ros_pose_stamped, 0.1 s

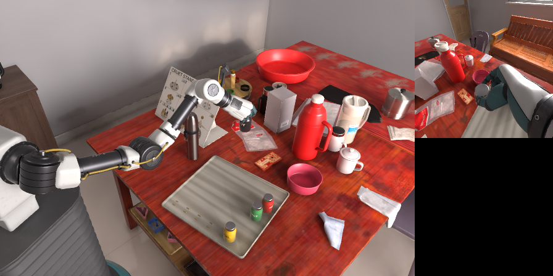R 675 -532 387, 59 1 -81, 1 -100 -1, 19, tips 15 23 124, 16 70 125, 7 45 63, -10 42 56, -22 41 51. Base. Camera -315 -875 1124, 68 35 -64, 46 -89 0
pose: {position: {x: 0.6749, y: -0.5320, z: 0.3871}, orientation: {x: -0.951, y: -0.006, z: -0.309, w: 0.006}}
gripper: {position: 0.0191}
thumb: {thumb_x: 0.0152, thumb_y: 0.0233, thumb_z: 0.1242}
index: {index_x: 0.0157, index_y: 0.0700, index_z: 0.1250}
middle: {middle_x: 0.0067, middle_y: 0.0447, middle_z: 0.0627}
ring: {ring_x: -0.0104, ring_y: 0.0423, ring_z: 0.0559}
little: {little_x: -0.0219, little_y: 0.0413, little_z: 0.0512}
base: {forward: 0.0000, left: 0.0000, turn_left: 0.000}

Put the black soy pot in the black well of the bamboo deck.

pose: {position: {x: 0.6753, y: -0.5310, z: 0.3879}, orientation: {x: -0.951, y: -0.006, z: -0.309, w: 0.005}}
gripper: {position: 0.0040}
thumb: {thumb_x: 0.0174, thumb_y: 0.0422, thumb_z: 0.1198}
index: {index_x: 0.0178, index_y: 0.0521, index_z: 0.1200}
middle: {middle_x: 0.0067, middle_y: 0.0447, middle_z: 0.0626}
ring: {ring_x: -0.0106, ring_y: 0.0425, ring_z: 0.0556}
little: {little_x: -0.0213, little_y: 0.0406, little_z: 0.0514}
base: {forward: 0.0151, left: 0.0487, turn_left: -0.040}
